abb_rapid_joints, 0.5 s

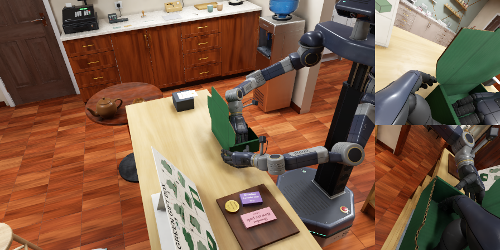R joints 28 61 -68 68 82 -69 -46, 562 -56 15, 2 3 -100, 26 97 3, 96, tips 15 -12 122, 21 106 124, 5 106 125, -12 107 122, -28 105 102. L joints 20 53 -47 45 102 -57 2, 639 15 54, -26 -89 -37, -96 25 10, 96, tips 14 11 122, 21 -105 124, 4 -106 125, -12 -107 122, -28 -103 103. Torso joints 557. Base. Camera 1141 833 914, -26 -76 -60, -93 37 -7
T_ROB_R: MoveAbsJ [27.7,61.4,-67.5,68.1,81.8,-69.0,-46.4], vmax, fine, tool0;
T_ROB_R: g_MoveTo 96.0;
T_ROB_R: Set_thumb [15.3,-12.2,122.4];
T_ROB_R: Set_index [21.3,106.3,123.8];
T_ROB_R: Set_middle [4.5,105.8,125.4];
T_ROB_R: Set_ring [-12.4,106.8,121.5];
T_ROB_R: Set_little [-27.7,104.6,101.9];
T_ROB_L: MoveAbsJ [20.0,52.7,-46.9,45.1,102.3,-57.2,1.9], vmax, fine, tool0;
T_ROB_L: g_MoveTo 96.0;
T_ROB_L: Set_thumb [14.0,11.3,121.8];
T_ROB_L: Set_index [21.2,-105.4,124.3];
T_ROB_L: Set_middle [4.5,-106.1,125.0];
T_ROB_L: Set_ring [-12.4,-106.7,121.6];
T_ROB_L: Set_little [-27.5,-102.8,103.1];
Set_torso [556.8];
Set_base [0.0,0.0,0.0];

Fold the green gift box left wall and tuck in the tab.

T_ROB_R: MoveAbsJ [27.1,60.4,-67.9,66.7,82.0,-68.4,-47.8], vmax, fine, tool0;
T_ROB_R: Set_thumb [17.0,-7.8,123.3];
T_ROB_R: Set_index [21.3,106.4,123.8];
T_ROB_R: Set_middle [3.5,116.1,123.3];
T_ROB_R: Set_ring [-12.5,106.9,121.3];
T_ROB_R: Set_little [-27.7,105.0,102.4];
T_ROB_L: MoveAbsJ [17.9,54.9,-43.5,38.0,106.4,-60.4,-3.0], vmax, fine, tool0;
T_ROB_L: Set_thumb [19.1,8.3,122.9];
T_ROB_L: Set_index [21.1,-105.3,124.5];
T_ROB_L: Set_middle [3.7,-106.7,125.6];
T_ROB_L: Set_ring [-12.5,-106.9,121.5];
T_ROB_L: Set_little [-27.8,-103.3,102.7];
Set_torso [556.0];
Set_base [0.0,0.1,0.0];
